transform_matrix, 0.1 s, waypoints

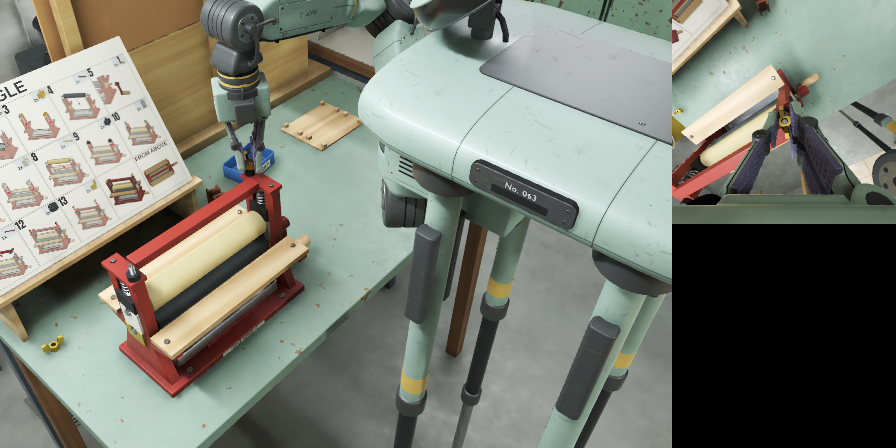R 484 129 274, 0 0 -100, -57 -82 0, 13. Base. Camera -205 701 928, 48 -56 -67, -76 -65 0
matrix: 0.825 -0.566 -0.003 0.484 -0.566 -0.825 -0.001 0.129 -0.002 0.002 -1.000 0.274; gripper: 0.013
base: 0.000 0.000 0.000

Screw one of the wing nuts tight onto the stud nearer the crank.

matrix: 0.308 -0.951 0.001 0.485 -0.951 -0.308 -0.007 0.128 0.007 0.001 -1.000 0.275; gripper: 0.000
base: -0.001 0.000 0.000
